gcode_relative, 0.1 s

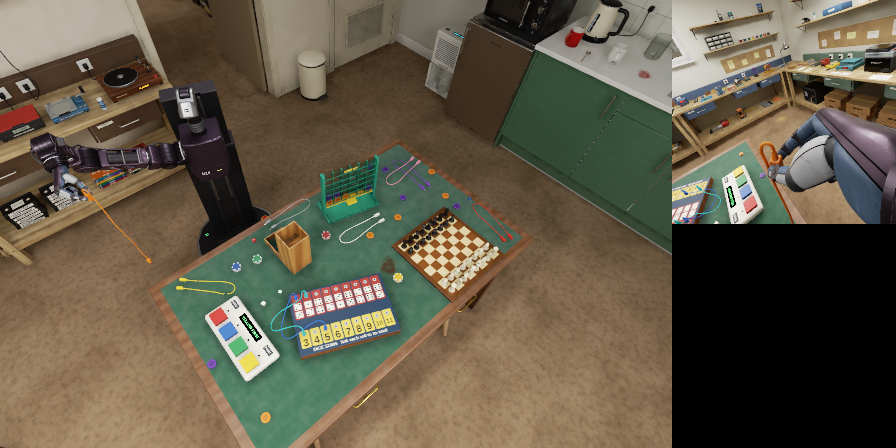R 475 -356 563, 44 69 -57, 84 -54 0, 1, tips 13 29 104, 13 49 106, 5 37 55, -9 35 49, -18 35 44. Base. Camera 1461 116 1472, -55 20 -81, 34 94 0

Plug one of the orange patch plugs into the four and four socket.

G91 G1 X0.0 Y0.0 Z0.0 A0.0 B0.0 C0.0 S0.2
M100 (base) -4.5 -11.2 1.2
